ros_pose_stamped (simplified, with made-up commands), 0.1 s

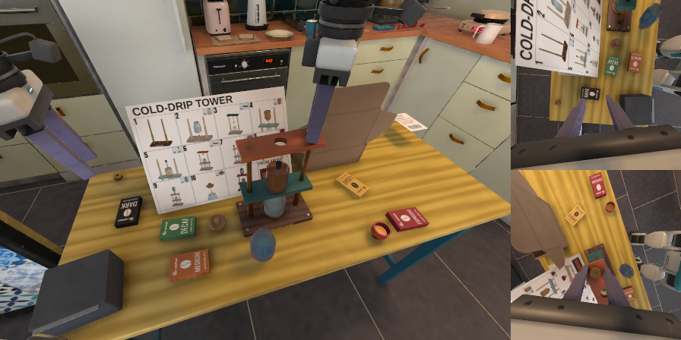R 512 -57 278, 0 2 -100, -99 12 0, 39. L 404 397 226, 7 -12 -99, -81 -59 1, 50. Base. Head 8 46. Camera 150 11 522, 69 10 -72, 14 -99 0
right_pose: {position: {x: 0.5118, y: -0.0568, z: 0.2784}, orientation: {x: -0.663, y: 0.749, z: 0.007, w: 0.005}}
right_gripper: {position: 0.0386}
left_pose: {position: {x: 0.4040, y: 0.3973, z: 0.2261}, orientation: {x: 0.889, y: -0.452, z: 0.060, w: 0.039}}
left_gripper: {position: 0.0498}
base: {forward: 0.0000, left: 0.0000, turn_left: 0.000}
head: {pan: 0.139, tilt: 0.803}

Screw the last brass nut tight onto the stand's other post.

right_pose: {position: {x: 0.5087, y: -0.0618, z: 0.2977}, orientation: {x: -0.674, y: 0.738, z: 0.005, w: 0.004}}
left_pose: {position: {x: 0.4341, y: 0.4276, z: 0.1932}, orientation: {x: 0.894, y: -0.444, z: 0.050, w: 0.026}}
head: {pan: 0.137, tilt: 0.803}
